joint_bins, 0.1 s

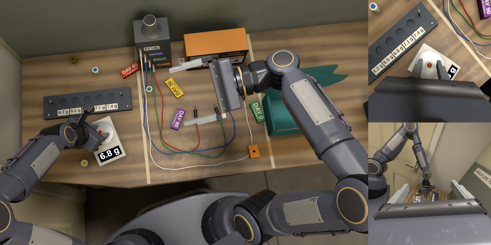R joints -9 -3 -15 111 61 80 47, 365 -97 1231, 11 98 -17, 91 -3 42, 110. L joints 9 29 10 115 -10 24 128, 456 146 889, 22 -35 -91, -84 -54 0, 36. Torso joints 501. Base. Camera 109 -14 1965, 26 -9 -96, -32 -95 0

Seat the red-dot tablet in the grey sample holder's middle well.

128 128 128 128 128 128 128 255 128 128 128 128 128 128 128 41 128 128 128 128
